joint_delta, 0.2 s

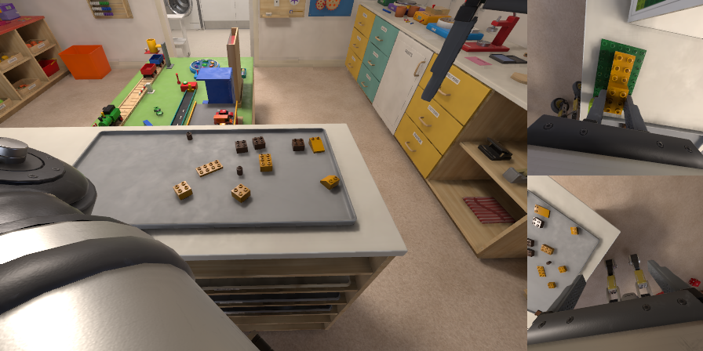R joints 125 10 -95 80 -56 98 -109, 404 8 316, 0 0 -100, 0 -100 0, 110. L joints 48 137 -109 78 -42 56 -130, -75 683 84, 0 0 -100, 77 64 0, 30. Torso joints 354. Base. Head 40 46. Camera 102 52 429, 53 45 -72, 65 -76 0

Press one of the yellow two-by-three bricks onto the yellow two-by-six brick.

R501498500498500501500500 L504497496499499496499470 B500500500 E499500
